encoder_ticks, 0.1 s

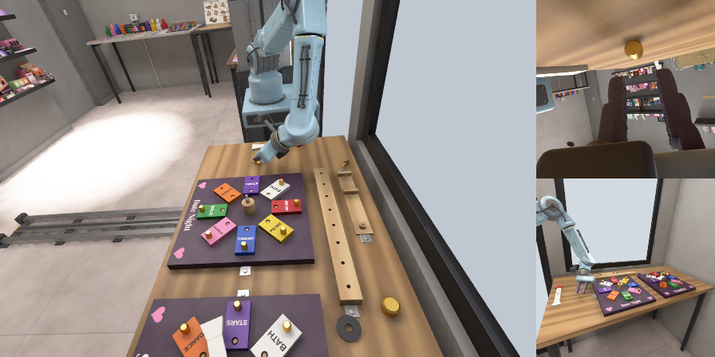R joints -24 55 -17 108 -46 67 -46, 469 -26 19, -37 -67 -64, 87 -49 1, 24. Torso joints 511. Base. Camera 1169 35 471, -78 -6 -62, 1 99 -10
1770,2670,1854,3271,1527,2810,1530,24,511,0,0,2048

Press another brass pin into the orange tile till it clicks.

1777,2689,1859,3261,1530,2803,1532,24,511,0,0,2048
